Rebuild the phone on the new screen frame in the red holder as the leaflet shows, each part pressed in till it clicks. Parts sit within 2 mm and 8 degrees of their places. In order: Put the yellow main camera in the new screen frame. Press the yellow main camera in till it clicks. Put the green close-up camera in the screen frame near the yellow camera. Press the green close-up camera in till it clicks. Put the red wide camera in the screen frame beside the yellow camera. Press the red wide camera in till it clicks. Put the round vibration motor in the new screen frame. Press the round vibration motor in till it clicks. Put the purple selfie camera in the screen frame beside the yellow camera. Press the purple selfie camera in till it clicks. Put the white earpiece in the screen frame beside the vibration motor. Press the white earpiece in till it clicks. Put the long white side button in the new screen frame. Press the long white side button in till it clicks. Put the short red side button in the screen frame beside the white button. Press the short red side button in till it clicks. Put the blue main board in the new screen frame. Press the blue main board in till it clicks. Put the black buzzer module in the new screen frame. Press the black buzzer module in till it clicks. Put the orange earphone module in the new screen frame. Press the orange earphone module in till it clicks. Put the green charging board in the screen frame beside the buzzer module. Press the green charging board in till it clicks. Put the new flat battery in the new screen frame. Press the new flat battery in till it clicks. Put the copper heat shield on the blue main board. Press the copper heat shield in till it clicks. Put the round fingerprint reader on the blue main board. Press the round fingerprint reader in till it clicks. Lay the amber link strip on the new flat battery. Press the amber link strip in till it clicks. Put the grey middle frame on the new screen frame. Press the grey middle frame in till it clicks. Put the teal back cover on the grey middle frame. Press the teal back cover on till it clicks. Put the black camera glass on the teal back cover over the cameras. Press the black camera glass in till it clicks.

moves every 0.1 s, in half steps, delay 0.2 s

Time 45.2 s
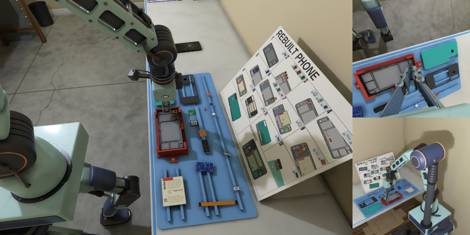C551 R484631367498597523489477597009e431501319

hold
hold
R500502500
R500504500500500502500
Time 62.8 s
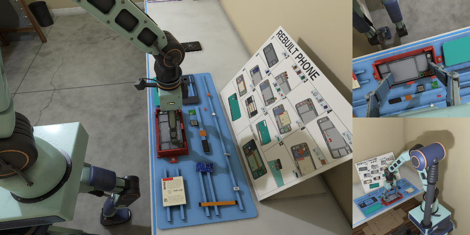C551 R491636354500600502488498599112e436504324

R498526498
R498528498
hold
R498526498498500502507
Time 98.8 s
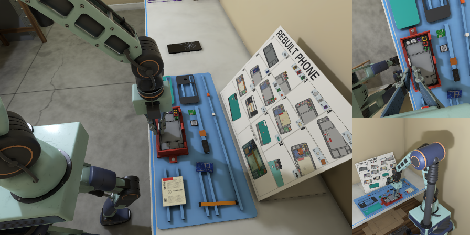C551 R480632346499600506599501512008e424499318

hold
R500500500
hold
R502500500500500500540
R514502501500500500540
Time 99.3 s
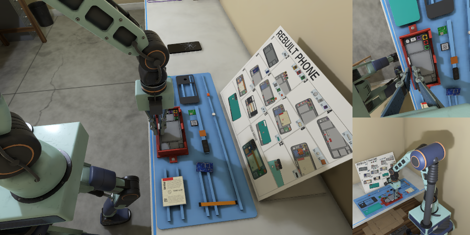C551 R480632346497600500599503512008e426500321

R528502504500500500540
R538502506500500500533
R538504506
R522508503
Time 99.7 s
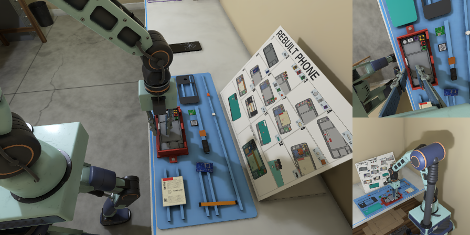C551 R483632346497600500599503512035e428501322

R506510499
R500510500
R500512500
R500516500
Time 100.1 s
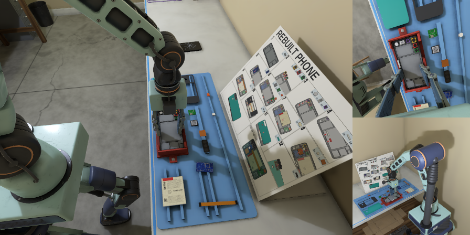C551 R489633347497600500599503512055e432502325

R500518500
R500522500
R500524500
hold
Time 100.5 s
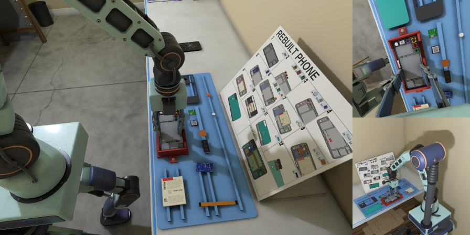C551 R489634347497600500599503512055e432502325

R500522500
R500514500
R500506500
R500504500
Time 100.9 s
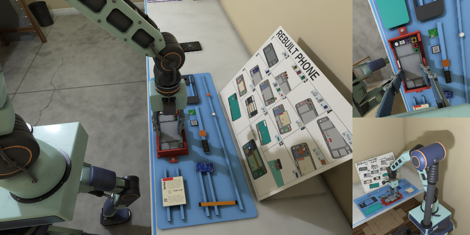C551 R488634347496600500599504512055e432503326

hold
hold
R505492495502492500490
R511480488504482501490
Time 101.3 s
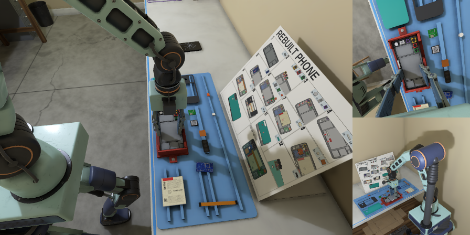C551 R489634347496600500599504512054e432503325

R524476474505462503488
R535482460507442506500
R542490454509434506500
R543494452509432506500
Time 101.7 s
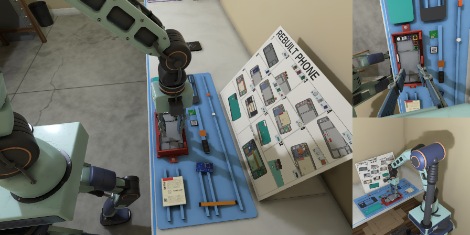C551 R493629341494600502592505538039e434502322

R542498454509432506500e541516498
R542502454509434506500
R543504452507434506500
R543506450507432506500
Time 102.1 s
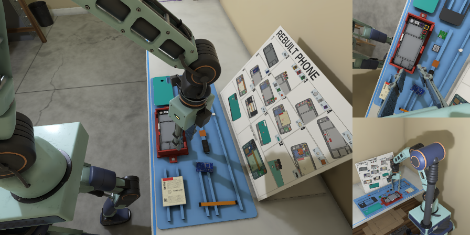C551 R502629331487599504562505578039e442505320

R540512453509432506500
R538516457509438506500
R532520464505458503500
R524522474502478500500
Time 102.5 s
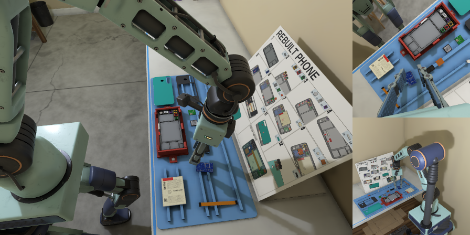C551 R511631321480598502518501598039e454511317

R513514488500492500500
hold
hold
hold
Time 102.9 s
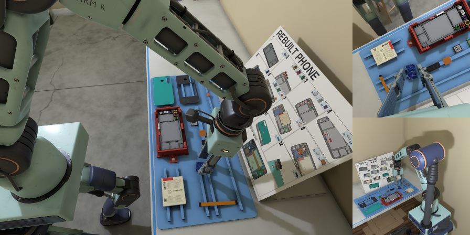C551 R515634317479598501507500600039e458513316

R500502500
R498508498
R498512498
R500512500
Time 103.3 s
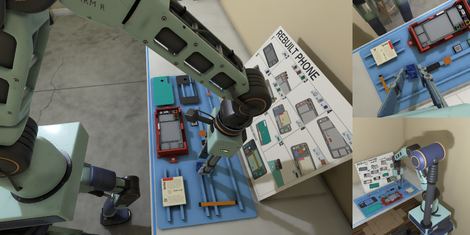C551 R514635317479598501508501600039e458513316

R500510502
R500508500
R500506500
R500502500
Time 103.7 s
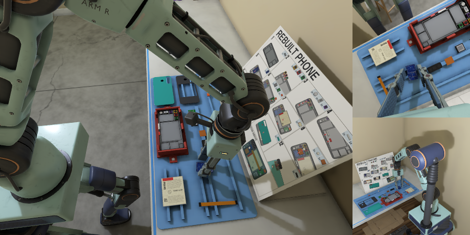C551 R514637317479598501508501600039e459514317

hold
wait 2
R500500500500500500487
hold
hold
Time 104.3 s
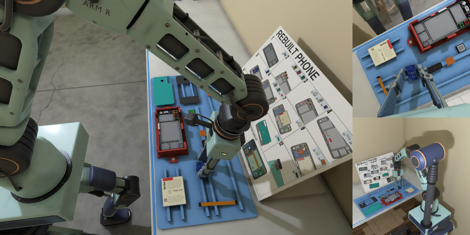C551 R514637317479598501508501600039e459514317

hold
hold
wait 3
R497484504
R494468511500498500500
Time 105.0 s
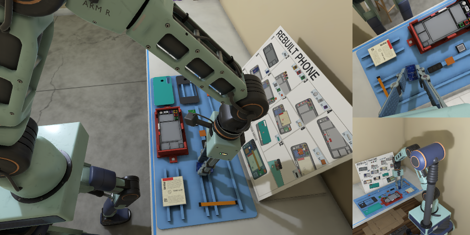C551 R514637317479598501508501600029e459514317

R479460534502494500500
R461464557502492500500
R450472571504490501500
R447482579504490501500
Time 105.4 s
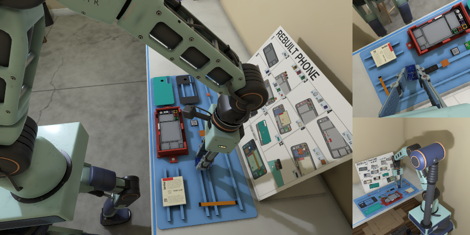C551 R511631322479598501505500600029e453510318

R446492581504490501500
R446496581504490501500
R447500579504490501500
R447504579504490501500
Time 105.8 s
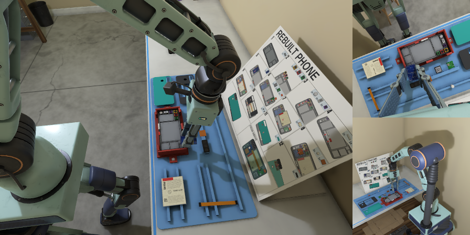C551 R500627339480598502497497600029e445506321

R447510579504490501500
R452516572504490501500
R465518552
R479518532
